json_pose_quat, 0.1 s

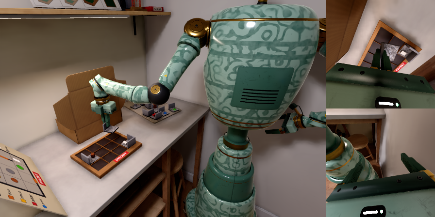R 112 -198 878, 55 65 -53, 83 -48 27, 110. L -100 657 928, -1 -2 -100, -14 -99 2, 5. Base. Camera -834 234 1411, 88 16 -45, 17 -98 -1
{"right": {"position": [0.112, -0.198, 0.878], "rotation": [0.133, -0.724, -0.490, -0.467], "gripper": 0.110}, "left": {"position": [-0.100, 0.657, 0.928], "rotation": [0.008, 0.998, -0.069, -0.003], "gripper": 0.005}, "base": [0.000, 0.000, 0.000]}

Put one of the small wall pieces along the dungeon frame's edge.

{"left": {"position": [-0.112, 0.680, 0.924], "rotation": [0.005, 0.989, -0.149, -0.004], "gripper": 0.000}}
